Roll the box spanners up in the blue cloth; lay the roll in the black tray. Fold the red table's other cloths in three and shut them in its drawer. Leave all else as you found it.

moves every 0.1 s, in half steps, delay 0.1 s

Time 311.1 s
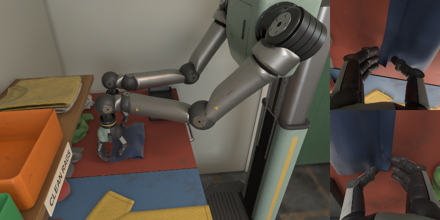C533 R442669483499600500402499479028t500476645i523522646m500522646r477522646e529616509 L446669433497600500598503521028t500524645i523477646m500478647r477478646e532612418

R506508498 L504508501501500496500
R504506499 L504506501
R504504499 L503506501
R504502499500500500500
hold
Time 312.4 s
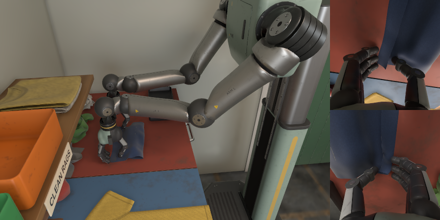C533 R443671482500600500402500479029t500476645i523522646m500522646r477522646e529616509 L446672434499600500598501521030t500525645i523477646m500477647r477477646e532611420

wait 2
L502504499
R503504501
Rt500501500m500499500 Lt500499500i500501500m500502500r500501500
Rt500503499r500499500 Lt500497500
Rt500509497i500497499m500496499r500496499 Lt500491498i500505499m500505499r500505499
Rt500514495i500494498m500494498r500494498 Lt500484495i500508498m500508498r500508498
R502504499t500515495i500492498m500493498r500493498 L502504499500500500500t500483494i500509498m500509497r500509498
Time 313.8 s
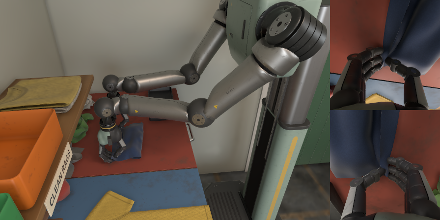C533 R442672482499600500402499479003t500492639i523513644m500513645r477513645e529616508 L446673434500600500598501521005t500509640i523487644m500487645r477487644e531611420

R503504501t500495503m500501501r500501501 Lt500505503i500498501m500499501r500498501
Rt500495503i500502502r500502502 L504506499t500505502
Rm500502501r500502501 Li500498501m500499501r500498501
Rt500495502i500502501m500502501r500502501 Lt500505502m500498501
Rt500495502i500502501m500502501 Lt500505503i500498502m500498502r500498502
R503504501t500494502r500502501 L504504499t500503502i500498501m500498501r500498501
Ri500503501m500502501 Lt500498500i500501500m500501500r500500501
Rt500494503i500503502m500502501r500503501 L502506499t500494498i500503499m500503499r500503499
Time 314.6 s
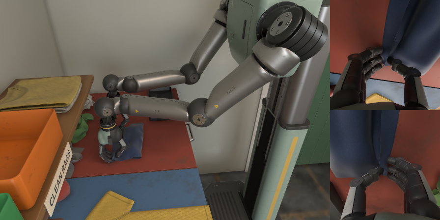C533 R442672482499600500402499479009t500487643i523513645m500514646r477514646e529616508 L446672434499600500598501521010t500513643i523486646m500486646r477486646e531611420

Rt500496502i500502501m500501501r500501501 Lt500493498
R503504501t500498501 Lt500489496i500506498m500506498r500506498
R503504501t500505498i500497499m500496499r500496499
Rt500512496i500494498m500493498r500493498 Lt500494497i500504499m500505499r500504499
Rt500513495i500493498m500492497r500492497 Lt500494498i500503500m500506499r500503500
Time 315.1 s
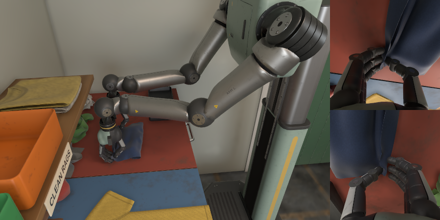C533 R442672482499600500402499479010t500486643i523514646m500514646r477514646e529616508 L446673434499600500598501521002t500507641i523491644m500488645r477490644e531611420

Rt500511496r500493498 Lt500493497i500503500m500507499r500503500
Ri500496499m500494499r500495499 Lt500492497
Rm500494499 Lt500493497r500503499
R502502499t500505498i500499500m500494499r500498500 Lt500495499r500502500
R502504499t500504499i500500501m500495499r500499500 Lt500497499i500500501m500506499r500501500
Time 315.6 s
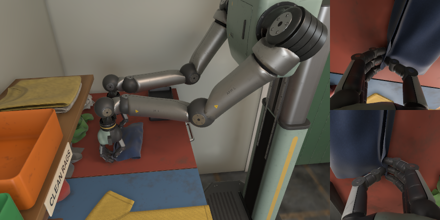C533 R442672482499600500402499479000t500494641i523506644m500511645r477506644e529616508 L446673434499600500598501521001t500506641i523493644m500487645r477493644e531611420

Lt500496499
Rt500509496i500497499m500493498r500497499 Lt500492496i500503499m500509498r500503499
Rm500492498r500496499 Lt500491496
Rt500510496i500497499 Lt500490495i500504498m500510497r500504498
hold
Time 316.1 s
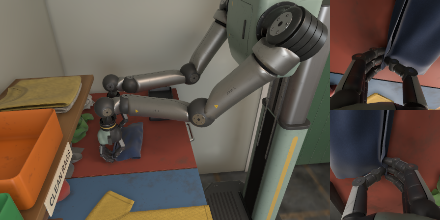C533 R442672482499600500402499479000t500494642i523504644m500511646r477505645e529616508 L446672434499600500598501521000t500506642i523495644m500488646r477495644e531611420

Rm500491497 Lr500503499
R502504499t500510495i500498499r500496498 L504504499
Ri500497499m500490497
hold
hold
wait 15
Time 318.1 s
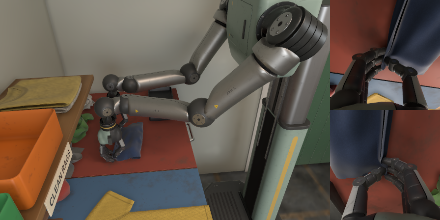C533 R442672482499600500402499479000t500494642i523503644m500511646r477505644e529616508 L446672434499600500598501521000t500506642i523495644m500488646r477495644e531611420

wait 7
R503502501 L504504499
R504496501501500502500 L506498498501500502500
R509488501500500506500 L510490499499500504500
R511478501499498511500 L512480498499498511500i500502500m500511497
R515472501500498513500t500510495r500497499 L513472500499498515500t500491496r500502499
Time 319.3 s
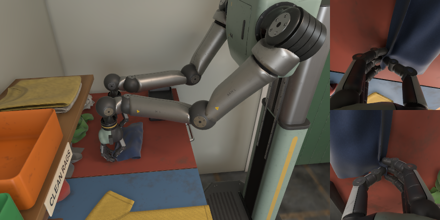C533 R443670482496600500402496478000t500494642i523502643m500511646r477504644e531617509 L447671434497600500598503521000t500504641i523496643m500487647r477496644e533612419

R517468501501498515500 L517468501499498515500r500502499
R519468500499498515500 L519466500499498515500r500502499
R521468499498498513500 L519468500500498513500t500492496i500502499m500513495
R522468501499498511500 L521468499499498511500r500502499
R522468501501498510500 L522468501499498509500r500502500
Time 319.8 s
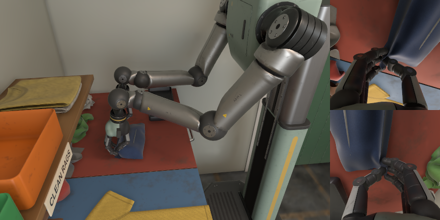C533 R448662483483599499404484477000t500494642i523502643m500512647r477504644e539622515 L451663434483599499596517523000t500503641i523497644m500487647r477497643e540618412

R524468503501500510500 L524468503501498508500
R526468502499500509500t500510495 L526468502501498510500
R528470501499498509500 L527470499499498509500t500491496
R530472501501498508500 L529472499499498509500
R530474503500498506500m500489496 L530474501500500506500
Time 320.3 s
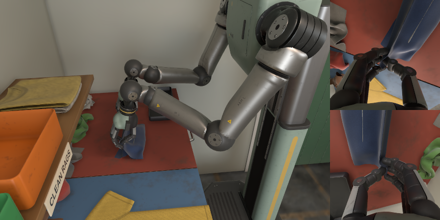C533 R454654483474597498406475476000t500494642i523502643m500512647r477504644e544625522 L457654434474597498593526525000t500503641i523498643m500487648r477498644e544621401

R532476502500498506500 L532476502500500506500m500514495r500502499
R532476502500498506500 L532476502500498506500i500502500
R534478501499498504500 L534478501499498504500
R534478501499500504500 L534480501499498504500
R537484503500500506500 L534484501500500506500
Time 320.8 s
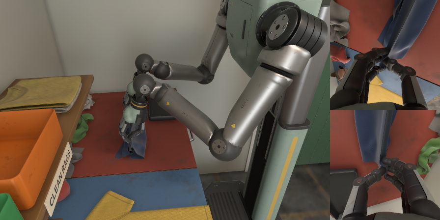C533 R462647484469595498408469474000t500494642i523502643m500512647r477504644e549627529 L466648435468595497592531525000t500503642i523499644m500487648r477499643e546620390

R537486503 L537486503t500491495
R539490502499500503500 L539490504501500502500
R539494502499500503500t500510495 L539492502501500502500
R539496502501500502500 L539496502501500502500e504492469
R539496504501500502500 L540498501499500503500
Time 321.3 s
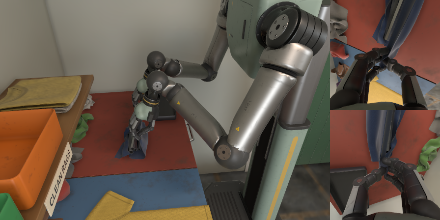C533 R472645484465594497410466475000t500495642i523502643m500512647r477504644e554627537 L476645436465594498590534526000t500503642i523499644m500487648r477499643e548619381

R541500503501500502500r500497499 L539500502499500503500
R539502504499500503500 L539502502501500502500
R539506502 L539506504501500502500
R536510501 L537510504
R537516503 L536516501
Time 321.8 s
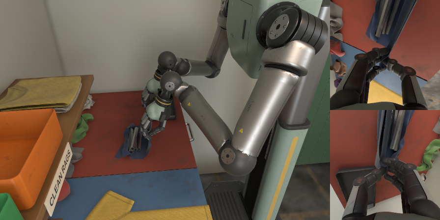C533 R482646485463593497410464475000t500495642i523502643m500512647r477503644e560626546 L486646437463593497590536526000t500503642i523499644m500487648r477499643e550617372

R535518503 L534518501
R534518501 L535518503
R534518501 L535518503
R530516503 L532518502
R528516503 L528516501
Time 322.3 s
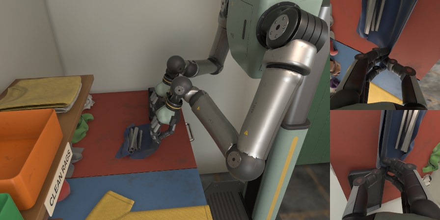C533 R491651486463593497410464475000t500495642i523502643m500512647r477503644e565625553 L495651437463593497590536526000t500503642i523499644m500487648r477499643e554616368

R525512500 L524512503
R519510500 L520510502
R511506501
L504500499
hold
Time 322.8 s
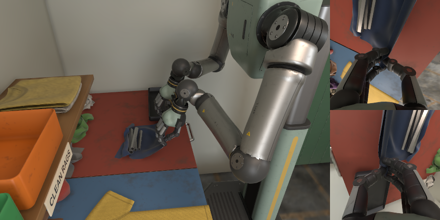C533 R495654486463593497410464475000t500495642i523502643m500512647r477503644e567623558 L499654437463593497590536526000t500503642i523499644m500487648r477499643e556615365

hold
L503498501
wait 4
R506502500 L506504500
R511508501502498499500 L511508501
R515512501501498497500 L515512501499500498500
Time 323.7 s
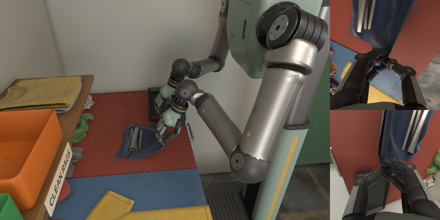C533 R496654486464593497410464475000t500495642i523502643m500512647r477503644e568623558 L499655437463593497590536526000t500503642i523499644m500487648r477499643e556616365

R515514501 L516514503501500496500
R517516501501500497500 L518516503501500496500
R518518503501500496500 L520518502501500496500
R520518502501500496500 L520520502501500496500
R521520499501500496500 L518520503501500496500
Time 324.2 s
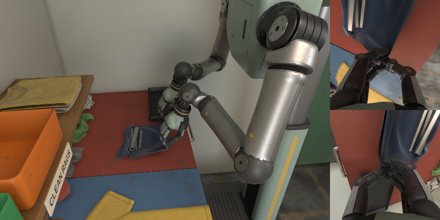C533 R500659487467594498409468474000t500495642i523502643m500512647r477503644e571623559 L504660438467594498591532526000t500503642i523499644m500487648r477499643e560618366

R520520502501500496500 L518518503501500496500e507506508
R518520503500500494500 L518520503500500494500e509508510
R515522501501500491500 L515522501499500492500
R515522501501500491500 L515522501499500490500
R513520502501500491500 L513518502501500491500
